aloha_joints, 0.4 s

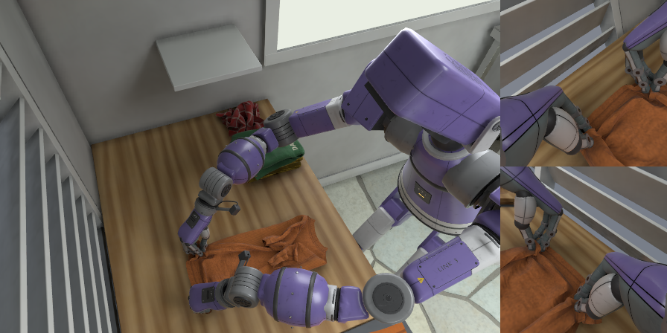R joints 56 44 -30 89 49 -58 18, 582 -264 820, -1 15 -99, 99 11 1, 0, tips 16 40 124, 22 51 126, 7 51 124, -13 47 122. L joints 94 -2 -83 45 63 -42 23, 632 -128 820, -8 -14 -99, -86 50 0, 1, tips 16 -37 125, 22 -54 126, 4 -52 125, -12 -47 122. Torso joints 425. Base. Camera 723 229 1823, -34 -53 -78, -84 54 0
[1.636, -0.033, -1.440, 0.792, 1.093, -0.733, 0.407, 0.01, 0.016, -0.037, 0.125, 0.022, -0.054, 0.126, 0.004, -0.052, 0.125, -0.012, -0.047, 0.122, 0.980, 0.770, -0.531, 1.551, 0.849, -1.015, 0.313, 0.00, 0.016, 0.040, 0.124, 0.022, 0.051, 0.126, 0.007, 0.051, 0.124, -0.013, 0.047, 0.122, 0.425, 0.000, 0.000, 0.000]

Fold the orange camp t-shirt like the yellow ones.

[1.649, 0.039, -1.442, 0.946, 1.009, -0.747, 0.526, 0.00, 0.022, -0.082, 0.097, 0.019, -0.025, 0.111, 0.005, -0.038, 0.118, -0.012, -0.047, 0.122, 0.958, 0.801, -0.504, 1.629, 0.836, -1.013, 0.348, 0.00, 0.022, 0.083, 0.097, 0.017, 0.022, 0.110, 0.005, 0.039, 0.118, -0.013, 0.047, 0.122, 0.425, 0.000, 0.000, 0.001]
